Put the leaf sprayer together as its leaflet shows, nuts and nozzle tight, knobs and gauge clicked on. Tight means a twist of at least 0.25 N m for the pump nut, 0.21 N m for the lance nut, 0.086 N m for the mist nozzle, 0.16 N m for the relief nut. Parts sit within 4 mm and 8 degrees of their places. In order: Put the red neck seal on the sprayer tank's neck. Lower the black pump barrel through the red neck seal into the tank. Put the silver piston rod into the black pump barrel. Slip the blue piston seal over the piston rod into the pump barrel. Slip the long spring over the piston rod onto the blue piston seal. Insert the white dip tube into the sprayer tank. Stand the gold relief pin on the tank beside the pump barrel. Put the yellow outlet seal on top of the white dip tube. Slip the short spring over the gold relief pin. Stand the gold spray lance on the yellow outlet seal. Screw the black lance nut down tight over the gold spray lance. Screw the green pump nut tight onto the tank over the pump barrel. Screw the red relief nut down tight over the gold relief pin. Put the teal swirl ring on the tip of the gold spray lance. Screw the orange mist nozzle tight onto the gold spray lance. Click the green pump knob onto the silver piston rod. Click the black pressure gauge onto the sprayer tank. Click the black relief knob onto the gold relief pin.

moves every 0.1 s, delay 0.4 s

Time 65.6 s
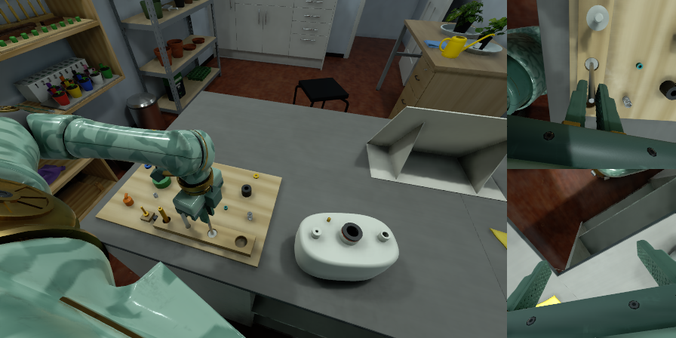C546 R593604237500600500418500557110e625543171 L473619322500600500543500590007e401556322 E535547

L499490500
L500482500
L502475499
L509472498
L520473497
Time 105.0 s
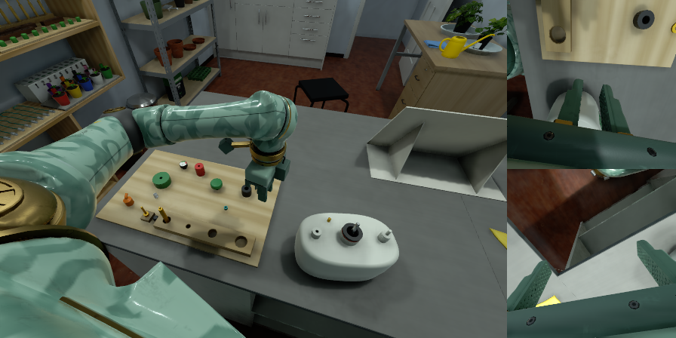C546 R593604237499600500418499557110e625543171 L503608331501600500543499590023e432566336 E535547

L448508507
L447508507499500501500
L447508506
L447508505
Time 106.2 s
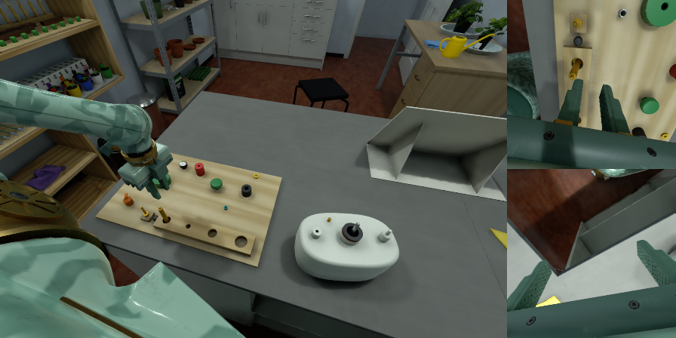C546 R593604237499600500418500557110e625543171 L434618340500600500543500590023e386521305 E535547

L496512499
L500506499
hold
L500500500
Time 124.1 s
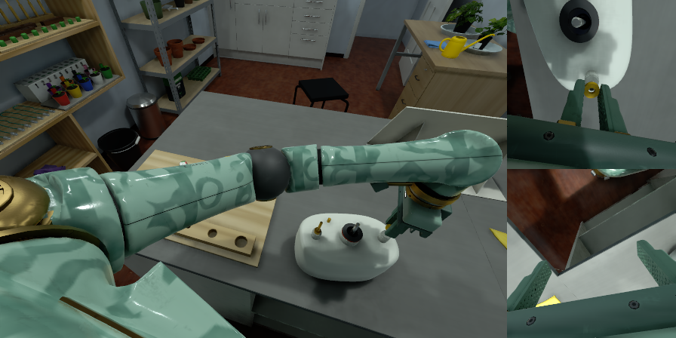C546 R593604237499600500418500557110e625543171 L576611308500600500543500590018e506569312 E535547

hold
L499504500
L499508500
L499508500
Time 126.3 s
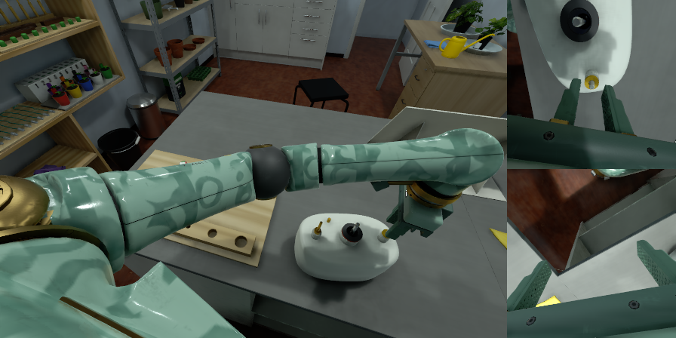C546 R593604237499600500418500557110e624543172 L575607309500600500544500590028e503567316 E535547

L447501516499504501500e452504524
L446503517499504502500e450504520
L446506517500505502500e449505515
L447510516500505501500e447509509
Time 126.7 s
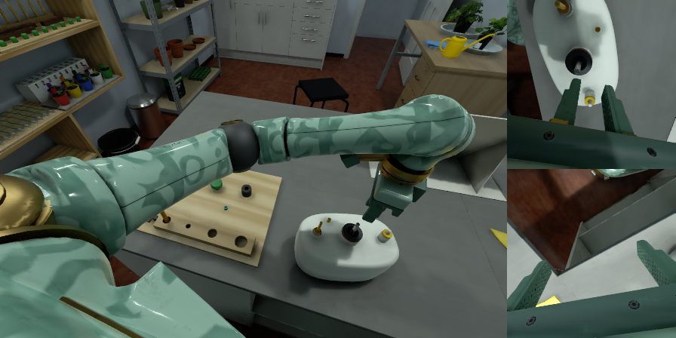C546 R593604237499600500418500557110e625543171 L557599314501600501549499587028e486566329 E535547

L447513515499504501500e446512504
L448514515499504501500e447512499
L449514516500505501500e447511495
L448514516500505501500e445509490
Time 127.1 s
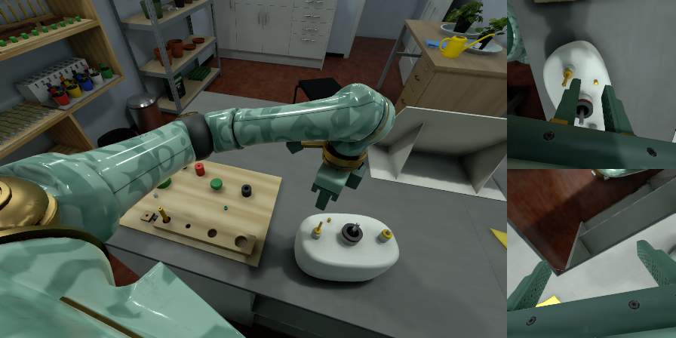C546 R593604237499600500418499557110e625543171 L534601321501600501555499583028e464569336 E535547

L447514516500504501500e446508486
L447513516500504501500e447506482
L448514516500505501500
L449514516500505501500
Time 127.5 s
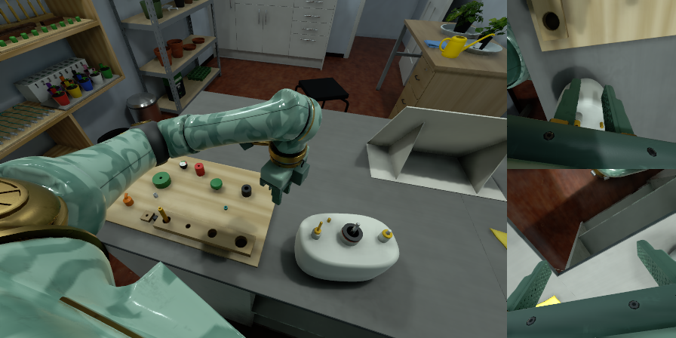C546 R593604237499600500418499557110e625543171 L509607329501600500561499579028e440574334 E535547

L449514515500504501500
L449513515500504501500e455490475
L449513516500504501500e458486474
L449513515500504501500e460479475
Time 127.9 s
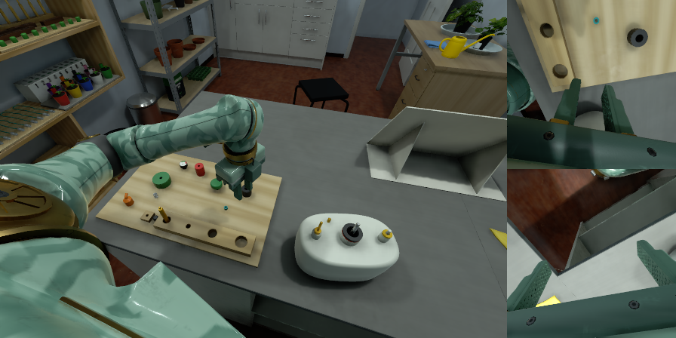C546 R593604237499600500418499557110e625543171 L486614336501600500567500574028e417575325 E535547

L447513516500504500500e464476475
L448514516500505500500e471482475
L449514516500505501500e478496473
L448513516500505501500e485511470
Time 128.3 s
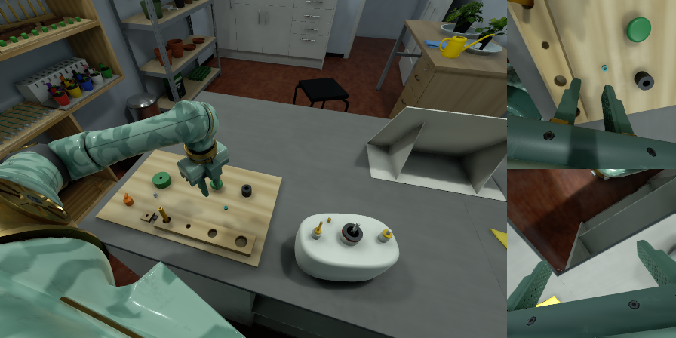C546 R593604237499600500418499557110e625543171 L467619342500600500571500571028e398569314 E535547

L448513515500504501500
L448514515500504501500
L454517513500504501500
L466521509500503501500
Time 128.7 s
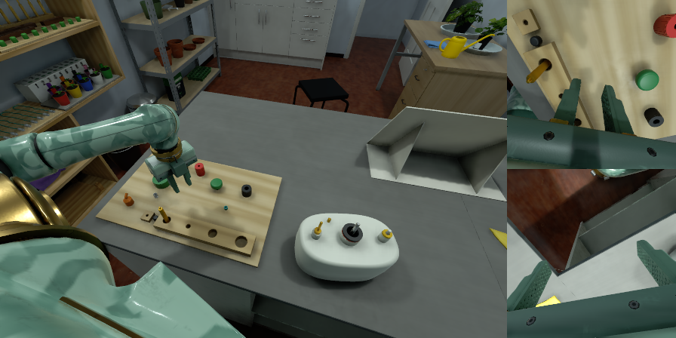C546 R593604237499600500418500557110e625543171 L445624350501600500576500565028e388566302 E535547

L481520505500502501500
L493515502501502501500
L499510499
L501505499
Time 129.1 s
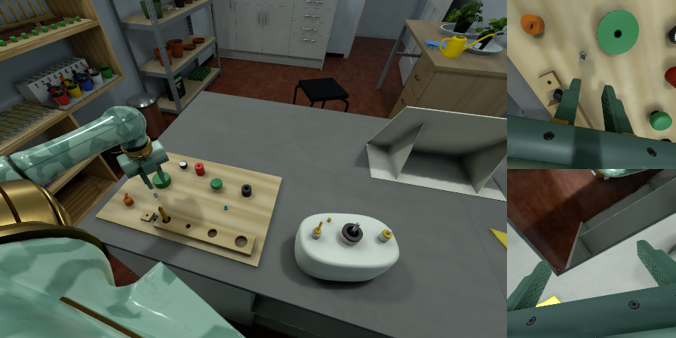C546 R593604237499600500418500557110e625543171 L424631356501600500580500560028e387573293 E535547

hold
hold
hold
hold
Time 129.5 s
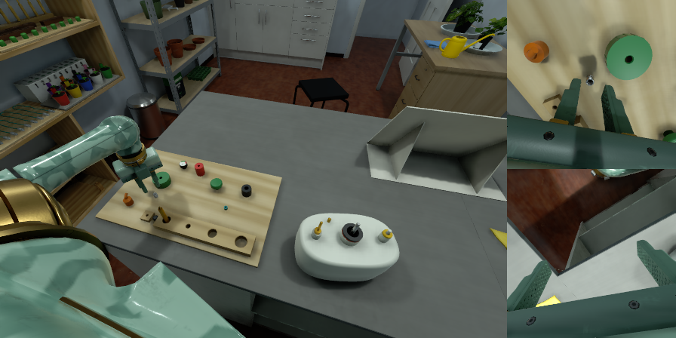C546 R593604237500600500418500557110e625543171 L421636357500600500581500558028e388576292 E535547

L500505498500500500497e503506497
L500511496
L500515497
L500515499
L500511500
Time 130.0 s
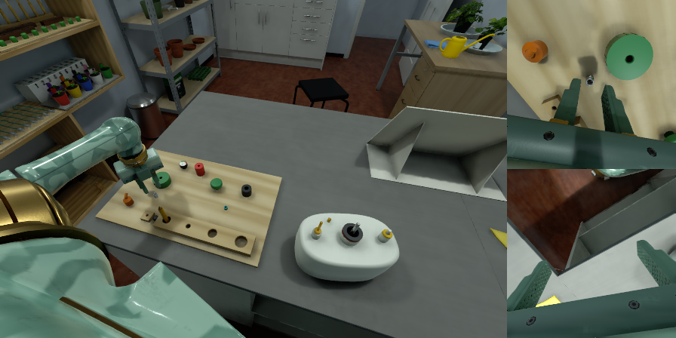C546 R593604237500600500418500557110e625543171 L421638357500600500581500559025e389577292 E535547

L500508500
hold
L500501500
hold
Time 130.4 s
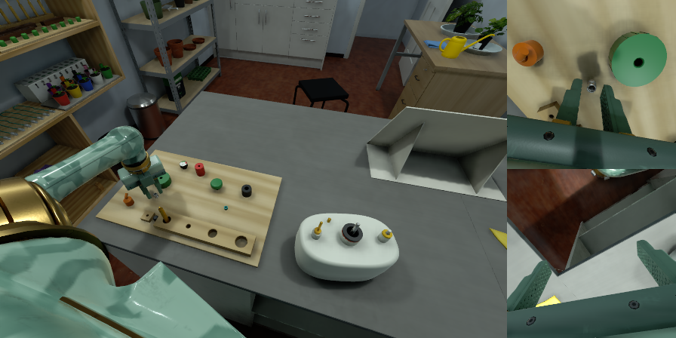C546 R593604237500600500418500557110e625543171 L421644356500600500581500559025e390580291 E535547

hold
L500499500500500500475
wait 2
L500500499
L500499499
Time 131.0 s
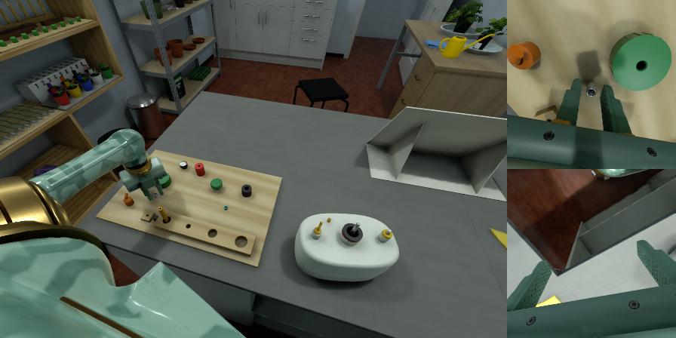C546 R593604237500600500418500557110e625543171 L421645356500600500581500559025e391581291 E535547

L500497500
L499494500
L499491500
L503486498
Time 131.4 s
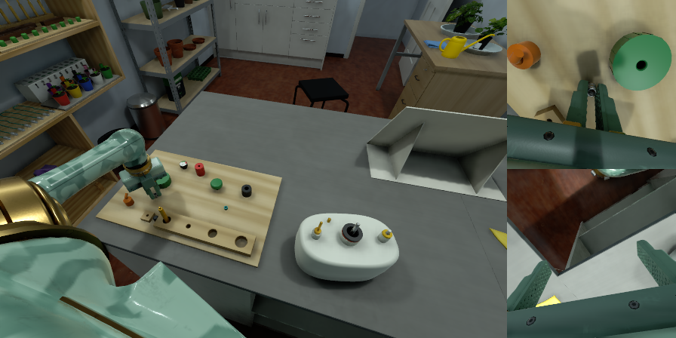C546 R593604237500600500418500557110e625543171 L421645356500600500581500559011e391581291 E535547

L508481496499499500500
L518480492499497500500
L531481487500496500500e498491508
L541481484500496500500e500491512
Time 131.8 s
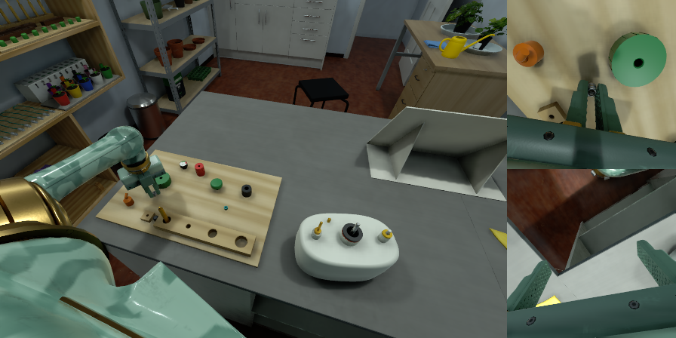C546 R593604237500600500418500557110e625543171 L421641356500600501581500559011e389579291 E535547

L546481482500496499500
L546482481499496499500
L546482482499496499500
L546482482499496499500e513488530
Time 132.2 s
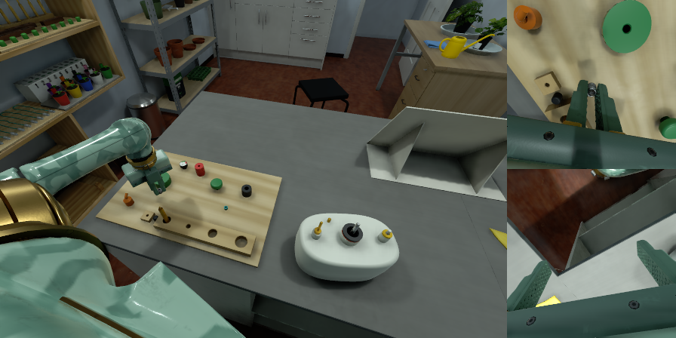C546 R593604237500600500418500557110e625543172 L434632351499600501578500563011e388574295 E535547

L546481481499496499500e518499527
L546481482500496499500e524509525
L546481482500496499500e530515524
L546482482500496499500e536517525
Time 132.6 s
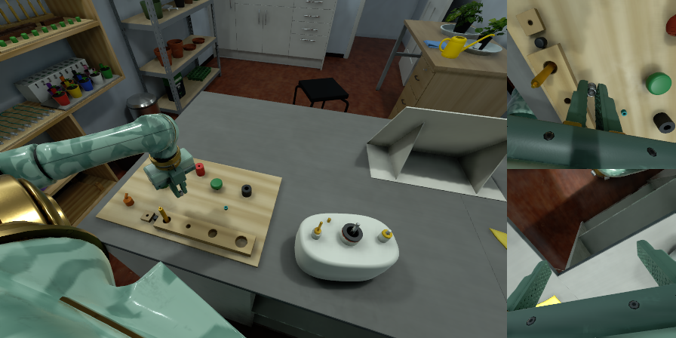C546 R593604237500600500418500557110e625543172 L454625343499600500574501567011e391567307 E535547

L546482483500496499500e540514526
L547481482500496500500e544509528
L545481482500496500500e546503526
L546481482500496499500e549499525
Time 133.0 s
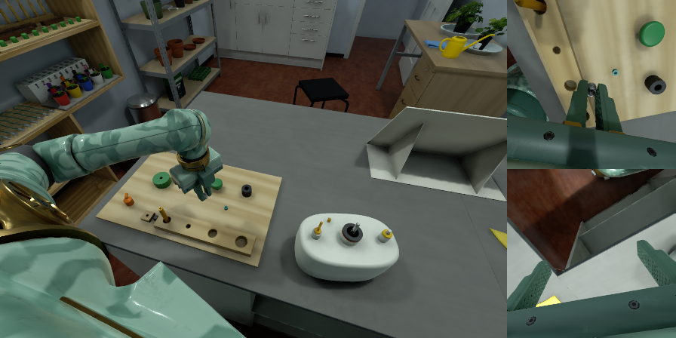C546 R593604237500600500418500557110e625543172 L473617335500600500569500572011e404572318 E535547

L545482482500496499500e550494523
L545482482499496500500e551490521
L545481482499496500500e553487517
L545481482500496499500
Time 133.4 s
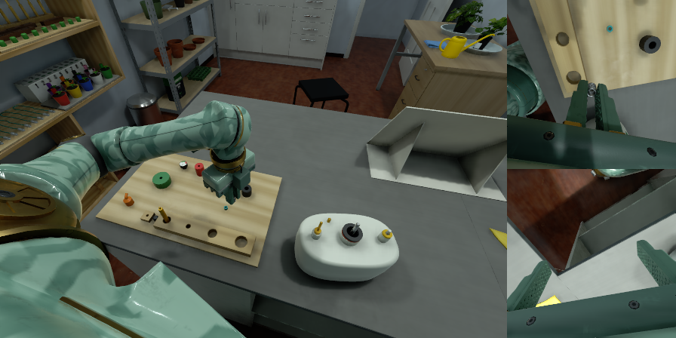C546 R593604237500600500418500557110e625543172 L494609327500600501565500576011e425574330 E535547

L545481481500495499500e551478511
L545482481500495499500e551477507
L545483481500496499500e550481500
L541492483499496499500
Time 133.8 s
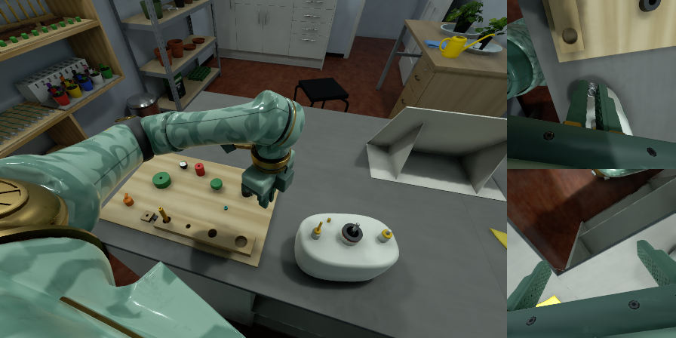C546 R593604237500600500418500557110e625543172 L514601319499600500560500580011e448568337 E535547

L532508487499496499500
L519518492
L508518496500498498500
L502513499
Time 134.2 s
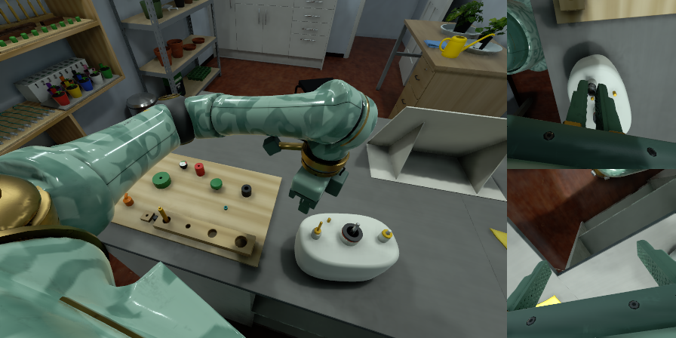C546 R593604237500600500418500557110e625543172 L533595311499600500555500584011e469559338 E535547

hold
hold
hold
L500503501
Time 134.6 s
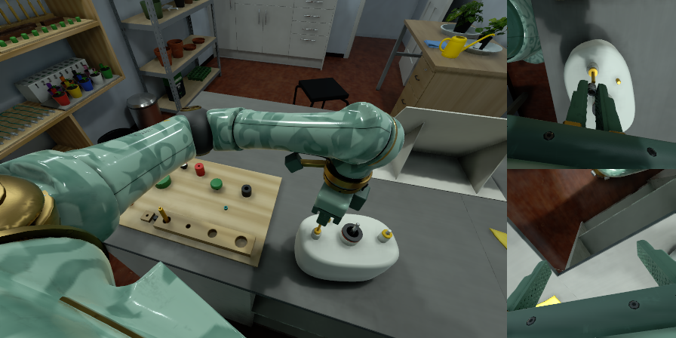C546 R593604237500600500418500557110e625543171 L538602309500600500552500586011e474565335 E535547

L500506502
L501508501
L502508500e501510496
L501505499e501508496
hold
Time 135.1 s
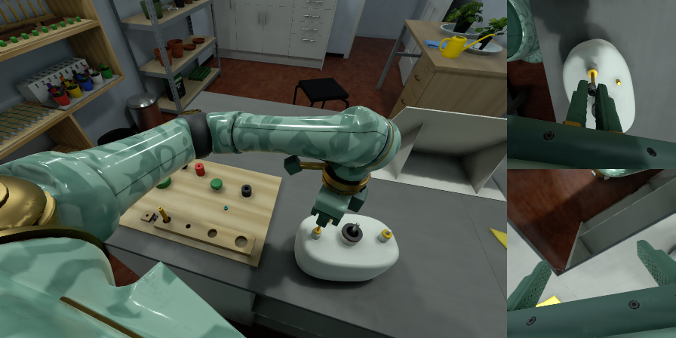C546 R593604237500600500418500557110e625543172 L538603310500600500552500585011e473567335 E535547

hold
hold
hold
L500505500
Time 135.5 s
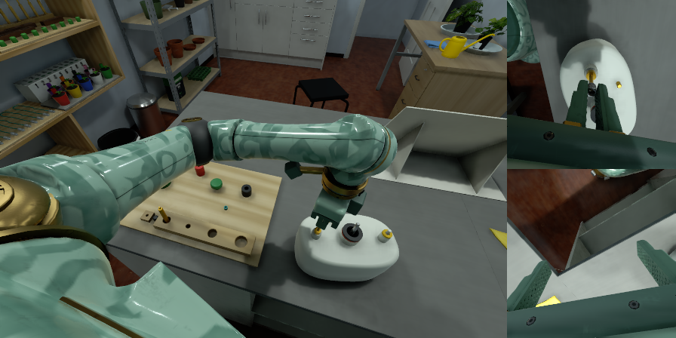C546 R593604237499600500418500557110e625543171 L539606310500600500552500585011e473570333 E535547

L499511500
L499514500
L499514500
L500511500
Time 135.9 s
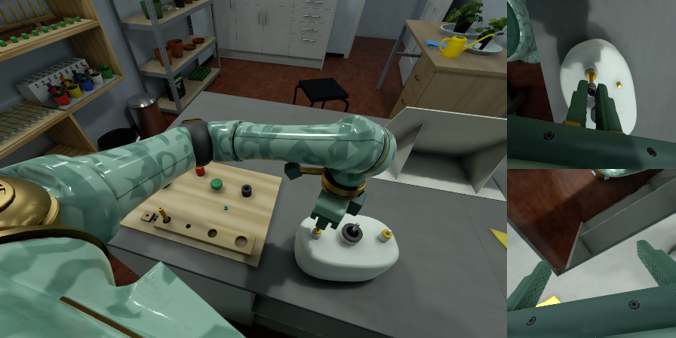C546 R593604237499600500418500557110e625543171 L539606310500600500552500585011e473570333 E535547

L500507500
hold
L499502499
hold
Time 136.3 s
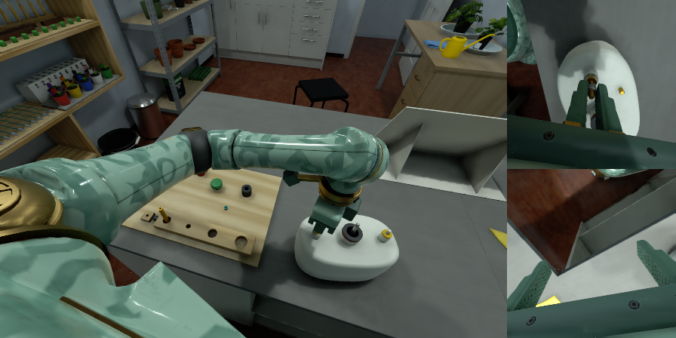C546 R593604237499600500418500557110e625543171 L538613310500600500552500585011e472575331 E535547

hold
L499502499499500500513
hold
hold
hold
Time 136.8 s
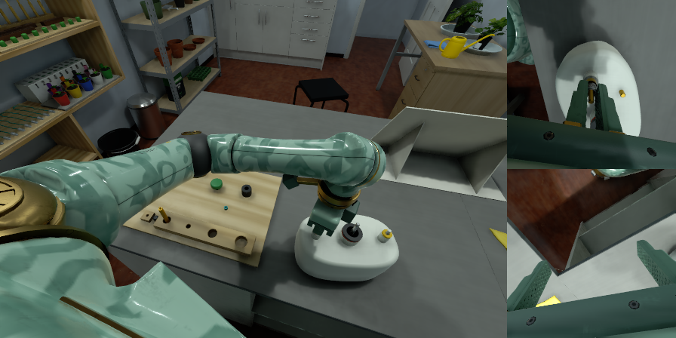C546 R593604237500600500418500557110e625543172 L539613310500600501552499585011e472575331 E535547

L500498500
L500494500
L500488500
L499478500e505483508
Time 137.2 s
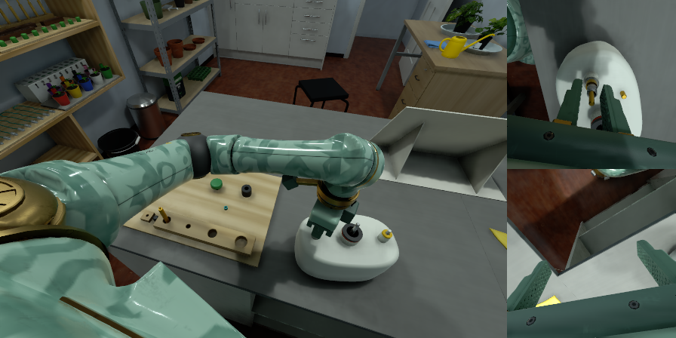C546 R593604237499600500418500557110e625543172 L538614310500600500552500586024e471576331 E535547

L498470501e504476510
L490469505e496474512
L479474510500500501500e483478513
L466489516e467491511
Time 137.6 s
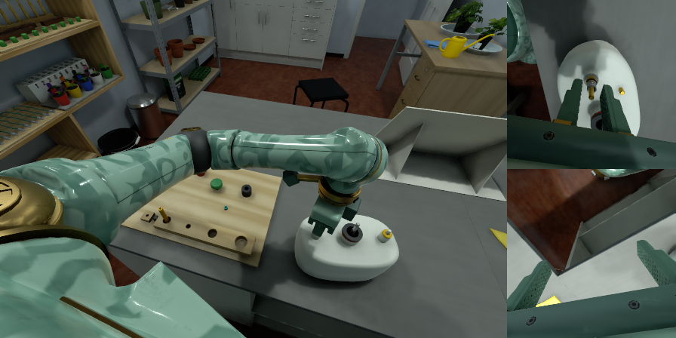C546 R593604237500600500418500557110e625543171 L538608310500600500552500585024e472571333 E535547

L456501521e452502507
L450508521e445507503
L449508520e443505499
L449509518e442505494
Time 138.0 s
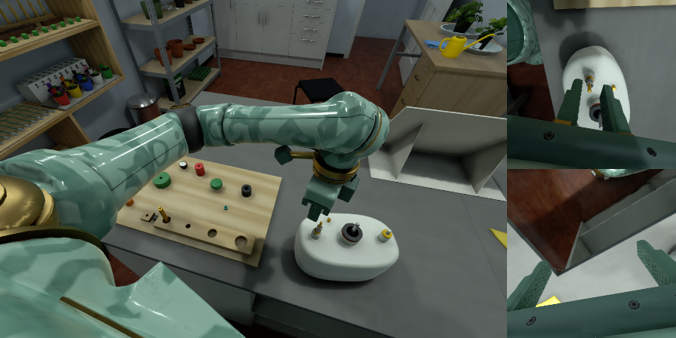C546 R593604237499600500418500557110e624543171 L530598314500600500552500586024e465563338 E535547

L449509517e442504489
L448509516e442501485
L447508514e442496481
L448508511
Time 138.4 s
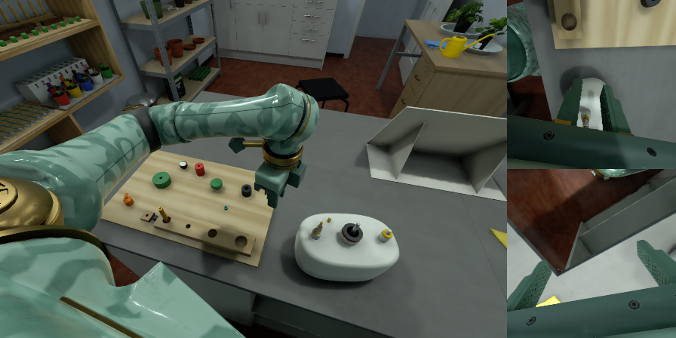C546 R593604237499600500418499557110e625543171 L509602323500600500552500586024e440566337 E535547

L447509509
L446509508
L446508506499499500500
L447508503
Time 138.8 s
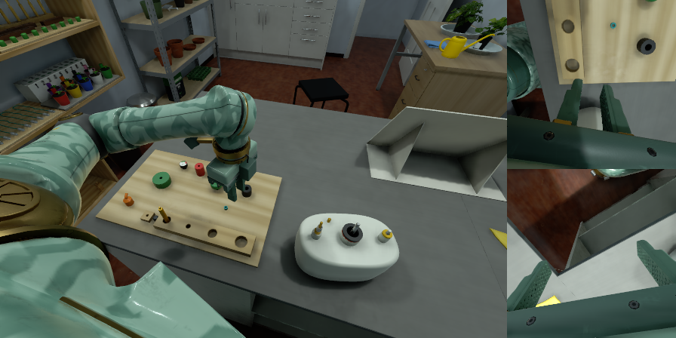C546 R593604237499600500418500557110e625543171 L486605329500600500552500585024e415564329 E535547

L447507502
L448507501
L450507500e491441472
L459513499
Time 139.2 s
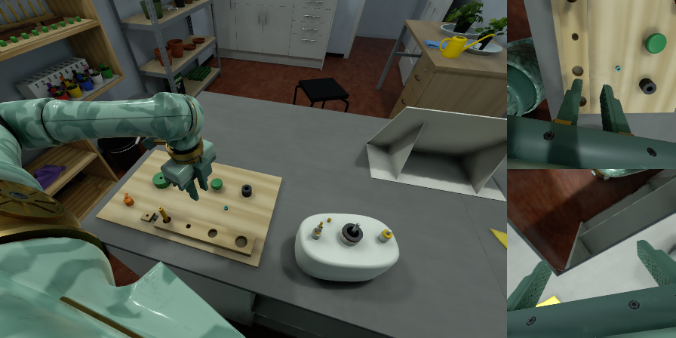C546 R593604237499600500418500557110e625543171 L462609332500600500551500586024e393544316 E535547

L472518499
L486518499
L497512499
L500506499
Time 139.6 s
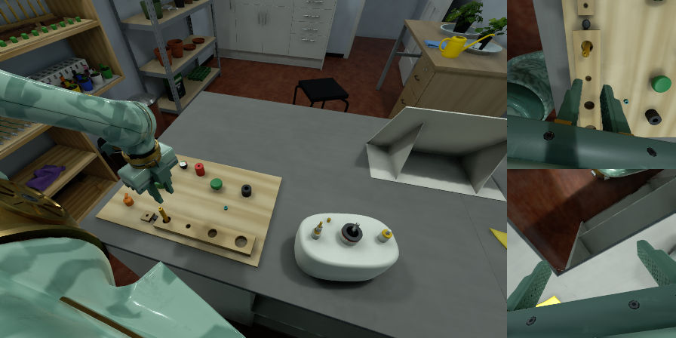C546 R593604237499600500418500557110e625543172 L441613333500600500552499586024e388518306 E535547

hold
hold
hold
hold
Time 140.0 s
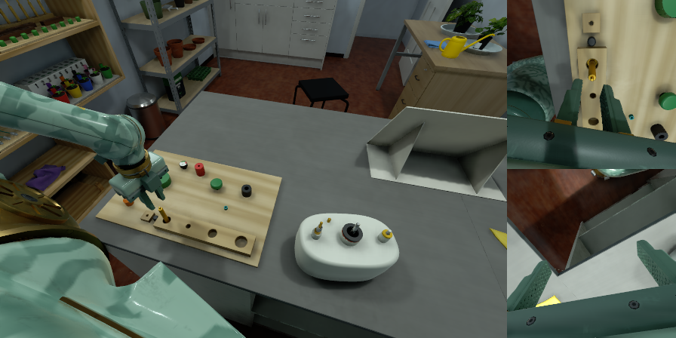C546 R593604237499600500418500557110e625543171 L438619332500600500552500586024e387519306 E535547

hold
L501500500
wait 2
L500499500
hold
L500501500
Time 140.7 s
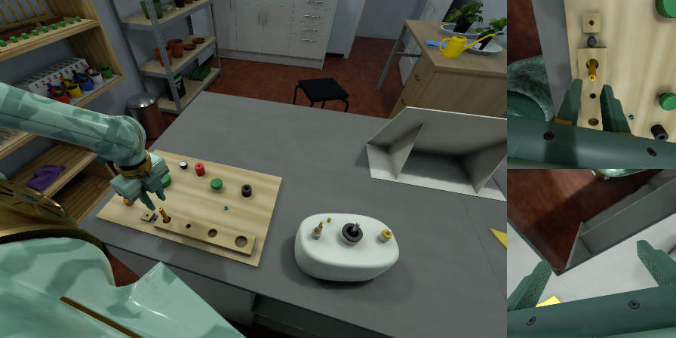C546 R593604237500600500418500557110e625543171 L438619332500600500552500586024e387520306 E535547

L500510500
L500520500
L499526501
L499527501
L500520500
L500513499
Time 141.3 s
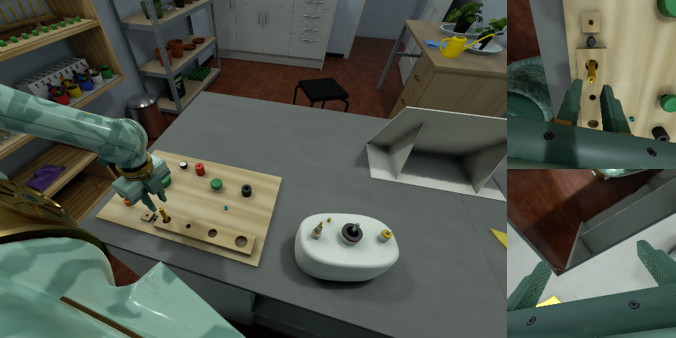C546 R593604237500600500418500557110e625543172 L438624332500600500552500586024e388523308 E535547

L500506500
hold
hold
L500499500500500500476
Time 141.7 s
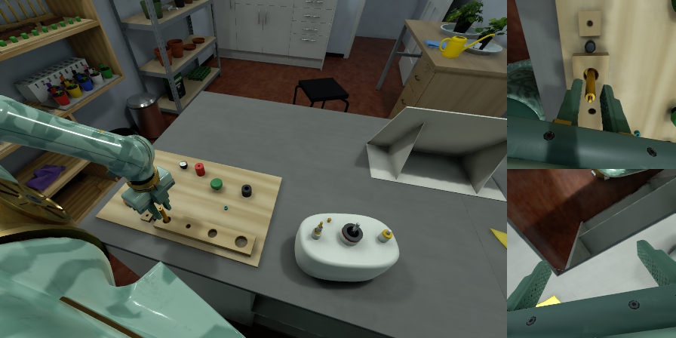C546 R593604237500600500418500557110e625543171 L438633333500600500552500586024e388530311 E535547

hold
hold
hold
L500499500
L500495500
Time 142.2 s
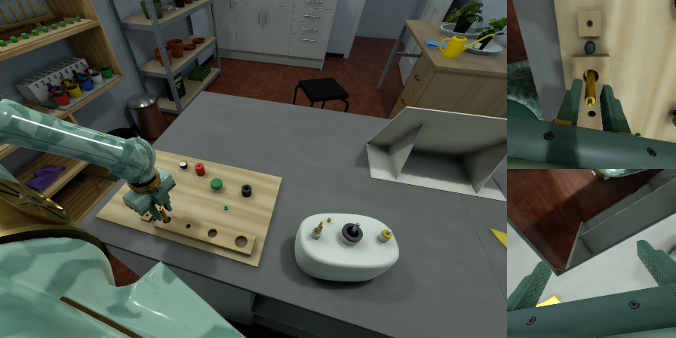C546 R593604237500600500418500557110e625543171 L438633333500600500552500586011e388531311 E535547

L500489500
L500481500
L501476500
L509474502
L520474505
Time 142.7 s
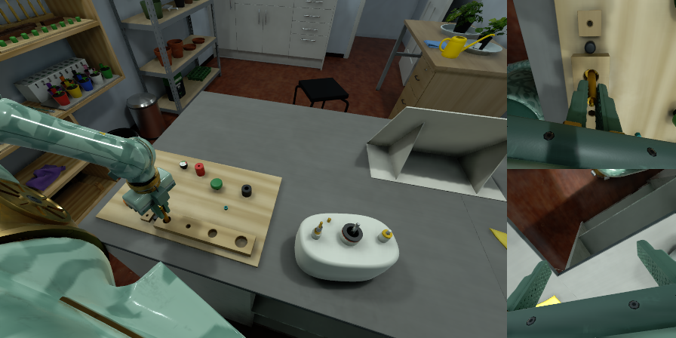C546 R593604237500600500418500557110e625543171 L438632333500600500552500586011e388529310 E535547

L535480508
L546486510500499500500
L551488510
L552488508501499500500
